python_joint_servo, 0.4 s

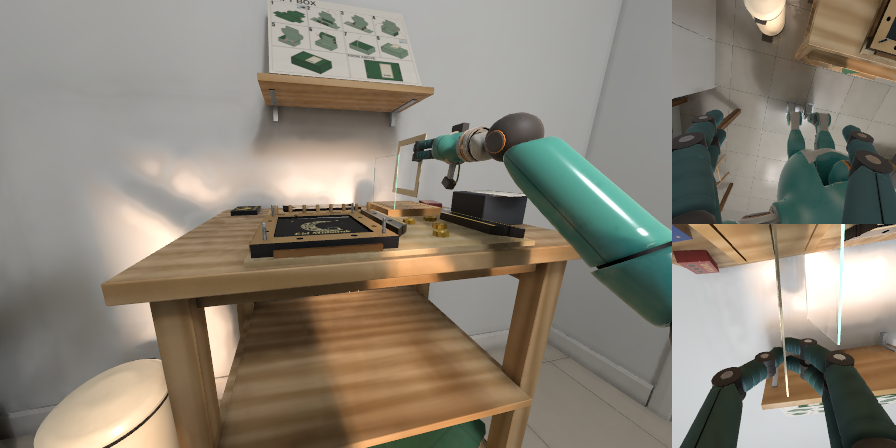R joints 41 36 27 114 20 -47 -74, 648 -460 970, 99 -16 -3, 16 98 10, 0, tips 0 -6 144, 12 6 145, -12 6 146. L joints 149 83 -76 120 -50 104 -15, 359 192 1070, 0 0 -100, 0 -100 0, 126, tips 0 75 145, 12 -74 147, -12 -74 147. Torso joints 352. Base. Camera 178 -34 925, 91 -36 -22, -37 -93 0
right.servo_j([0.720, 0.631, 0.467, 1.987, 0.351, -0.826, -1.287])
right.gripper.move(0.000)
right.move_thumb(0.000, -0.006, 0.144)
right.move_index(0.012, 0.006, 0.145)
right.move_middle(-0.012, 0.006, 0.146)
left.servo_j([2.606, 1.451, -1.326, 2.092, -0.871, 1.809, -0.267])
left.gripper.move(0.126)
left.move_thumb(0.000, 0.075, 0.145)
left.move_index(0.012, -0.074, 0.147)
left.move_middle(-0.012, -0.074, 0.147)
torso.move(0.352)
base.move(0.000, 0.000, 0.000)

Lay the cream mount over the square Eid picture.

right.servo_j([0.706, 0.660, 0.740, 2.108, 0.717, -0.926, -1.090])
right.move_thumb(0.000, 0.026, 0.120)
right.move_index(0.012, -0.020, 0.130)
right.move_middle(-0.012, -0.020, 0.130)
left.servo_j([2.605, 1.452, -1.326, 2.093, -0.872, 1.808, -0.267])
